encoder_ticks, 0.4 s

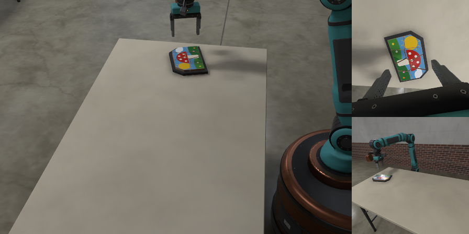R joints 2 11 88 0 80 59, 771 -24 941, 0 0 -100, 88 48 0, 92. Camera 210 1462 1777, 30 -72 -63, -93 -37 -1
2071,2175,3054,2051,2962,2721,92

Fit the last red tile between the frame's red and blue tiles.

done
